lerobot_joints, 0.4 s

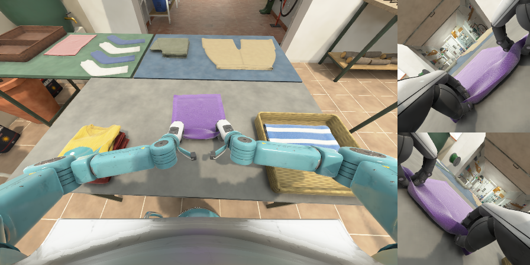R joints 54 37 -85 118 -6 -74 82, 481 -94 821, 31 4 -95, 94 13 31, 10, tips 17 35 123, 21 60 125, 5 60 125. L joints 47 31 -79 118 -11 -83 81, 473 82 822, 32 -1 -95, -95 3 -32, 7, tips 16 -37 123, 21 -58 124, 4 -60 124. Torso joints 287. Base. Head 0 56. Camera 147 0 1330, 56 0 -83, 0 -100 0
{"right_j1.pos": 53.7, "right_j2.pos": 37.2, "right_j3.pos": -84.8, "right_j4.pos": 118.0, "right_j5.pos": -6.2, "right_j6.pos": -73.8, "right_j7.pos": 82.3, "right_grip.pos": 10, "right_thumb_x.pos": 17.3, "right_thumb_y.pos": 34.9, "right_thumb_z.pos": 123.3, "right_index_x.pos": 21.2, "right_index_y.pos": 59.5, "right_index_z.pos": 124.8, "right_middle_x.pos": 4.5, "right_middle_y.pos": 60.1, "right_middle_z.pos": 124.6, "left_j1.pos": 46.9, "left_j2.pos": 31.4, "left_j3.pos": -79.1, "left_j4.pos": 117.6, "left_j5.pos": -10.9, "left_j6.pos": -82.6, "left_j7.pos": 80.6, "left_grip.pos": 8, "left_thumb_x.pos": 16.4, "left_thumb_y.pos": -36.6, "left_thumb_z.pos": 122.8, "left_index_x.pos": 21.2, "left_index_y.pos": -57.9, "left_index_z.pos": 124.3, "left_middle_x.pos": 4.4, "left_middle_y.pos": -59.7, "left_middle_z.pos": 124.3, "t1.pos": 287.0, "forward.pos": 0.0, "left.pos": 0.0, "turn_left.pos": 0.0, "pan.pos": 0.1, "tilt.pos": 56.1}

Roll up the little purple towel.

{"right_j1.pos": 53.5, "right_j2.pos": 37.2, "right_j3.pos": -84.9, "right_j4.pos": 117.9, "right_j5.pos": -6.8, "right_j6.pos": -73.6, "right_j7.pos": 82.5, "right_grip.pos": 11, "right_thumb_x.pos": 15.2, "right_thumb_y.pos": 34.5, "right_thumb_z.pos": 123.4, "right_index_x.pos": 21.3, "right_index_y.pos": 58.4, "right_index_z.pos": 124.7, "right_middle_x.pos": 4.5, "right_middle_y.pos": 59.1, "right_middle_z.pos": 124.6, "left_j1.pos": 46.9, "left_j2.pos": 31.5, "left_j3.pos": -79.1, "left_j4.pos": 117.6, "left_j5.pos": -10.8, "left_j6.pos": -82.5, "left_j7.pos": 80.6, "left_grip.pos": 10, "left_thumb_x.pos": 15.3, "left_thumb_y.pos": -35.6, "left_thumb_z.pos": 123.5, "left_index_x.pos": 21.3, "left_index_y.pos": -57.3, "left_index_z.pos": 125.2, "left_middle_x.pos": 4.4, "left_middle_y.pos": -59.8, "left_middle_z.pos": 125.0, "t1.pos": 286.9, "forward.pos": 0.0, "left.pos": -0.2, "turn_left.pos": 0.0, "pan.pos": 0.2, "tilt.pos": 56.0}
